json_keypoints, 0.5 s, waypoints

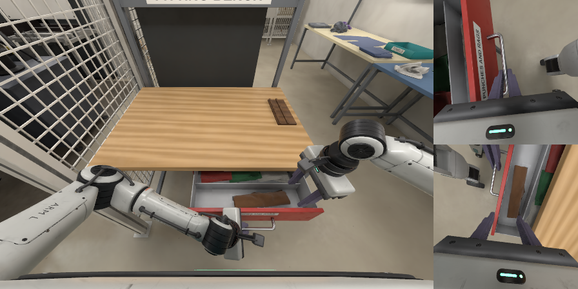R 343 -264 914, 3 3 -100, 100 9 3, 63. L 270 -107 748, 22 -41 -88, -97 0 -24, 12. Base. Head 0 49. Camera 148 0 1372, 66 0 -75, 0 -100 0
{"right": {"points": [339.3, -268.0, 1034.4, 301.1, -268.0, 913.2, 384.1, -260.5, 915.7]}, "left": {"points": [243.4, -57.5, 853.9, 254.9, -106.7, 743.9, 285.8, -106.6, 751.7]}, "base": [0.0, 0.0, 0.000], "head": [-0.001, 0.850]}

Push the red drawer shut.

{"right": {"points": [328.9, -315.9, 1058.9, 294.2, -310.0, 936.5, 379.0, -302.4, 942.6]}, "left": {"points": [273.9, -57.5, 850.5, 301.2, -106.8, 744.0, 320.5, -106.7, 750.9]}, "base": [0.3, 0.0, 0.000], "head": [-0.001, 0.849]}
